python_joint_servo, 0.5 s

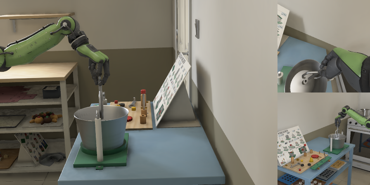R joints 47 20 70 -84 23, 680 -376 265, 0 0 -100, 83 -56 0, 3, tips 15 38 124, 23 56 125, 6 55 125, -10 43 56. Torso joints 806. Base. Camera 604 -1806 571, 15 96 -24, 99 -16 -3
arm.servo_j([0.823, 0.353, 1.214, -1.465, 0.398])
arm.gripper.move(0.003)
arm.move_thumb(0.015, 0.038, 0.124)
arm.move_index(0.023, 0.056, 0.125)
arm.move_middle(0.006, 0.055, 0.125)
arm.move_ring(-0.010, 0.043, 0.056)
torso.move(0.806)
base.move(0.000, 0.000, 0.000)

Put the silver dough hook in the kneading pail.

arm.servo_j([0.758, 0.337, 1.144, -1.320, 0.412])
arm.gripper.move(0.000)
arm.move_thumb(0.016, 0.048, 0.121)
arm.move_index(0.022, 0.050, 0.123)
arm.move_middle(0.006, 0.052, 0.123)
arm.move_ring(-0.010, 0.042, 0.056)
